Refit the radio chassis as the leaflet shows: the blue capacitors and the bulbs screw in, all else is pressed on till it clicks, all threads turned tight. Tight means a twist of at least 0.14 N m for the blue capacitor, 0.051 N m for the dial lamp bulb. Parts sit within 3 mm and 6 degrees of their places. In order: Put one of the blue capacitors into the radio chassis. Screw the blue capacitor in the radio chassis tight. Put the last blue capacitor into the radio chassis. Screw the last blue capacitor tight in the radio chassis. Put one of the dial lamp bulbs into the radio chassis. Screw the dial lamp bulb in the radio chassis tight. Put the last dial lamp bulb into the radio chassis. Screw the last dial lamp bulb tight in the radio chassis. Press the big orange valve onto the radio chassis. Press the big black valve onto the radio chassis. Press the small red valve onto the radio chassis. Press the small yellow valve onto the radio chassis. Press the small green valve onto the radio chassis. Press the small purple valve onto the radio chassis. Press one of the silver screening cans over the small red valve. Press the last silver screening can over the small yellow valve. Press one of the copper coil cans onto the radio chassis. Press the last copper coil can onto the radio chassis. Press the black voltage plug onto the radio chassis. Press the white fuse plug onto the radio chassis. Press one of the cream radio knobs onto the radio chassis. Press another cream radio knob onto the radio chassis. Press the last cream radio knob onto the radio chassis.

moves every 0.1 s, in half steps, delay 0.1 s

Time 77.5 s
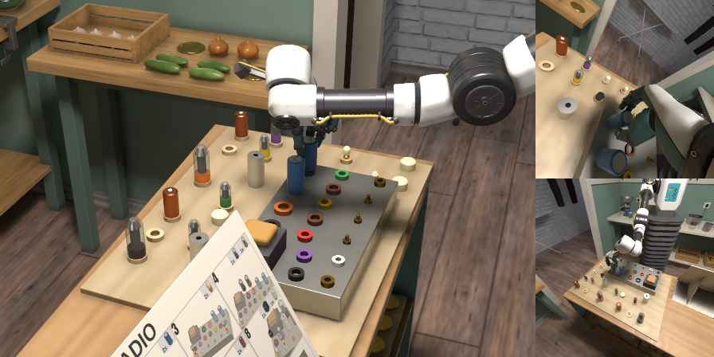C532 R520684584500600500539500592037t514520624i524572626m506573626r490542559l478540554e588636539

R504496497500402500500t501501500
R503496499500390500500r500500504l500500503
R503496499500382500500r500500502l500500502
R503496499501380503500t501500500r500500502
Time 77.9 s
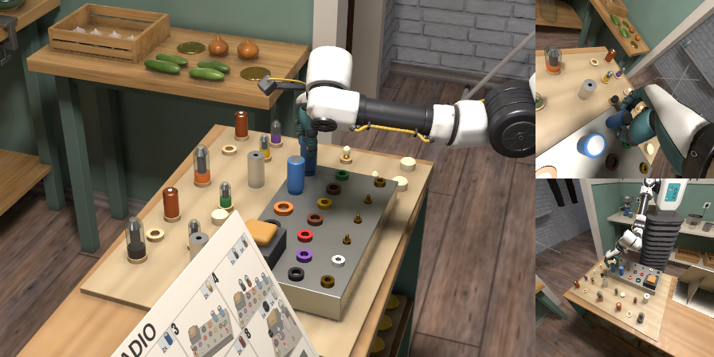C532 R520684584501600500479500598036t514521624i523572626m506572626r490541564l478540557e601648541

R501496498499380502500
R502496496499380502500l501500501
R501494498499380502500
R501496498499382502500
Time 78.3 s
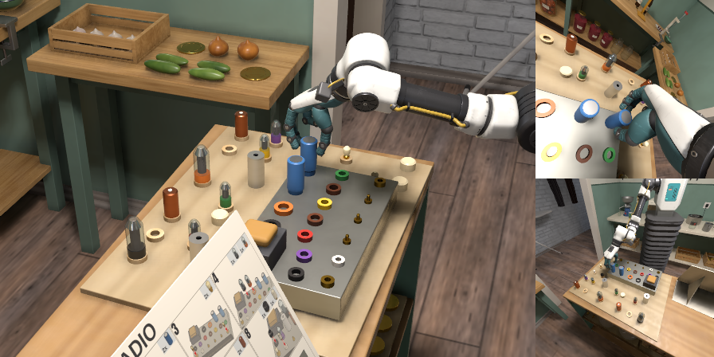C532 R520684584501600501410500543036t515521624i523572626m506572626r490540566l479539559e619653559

R501496498497386501500
R501496498497392501500
R501496498497396501500
R498494499497400501500
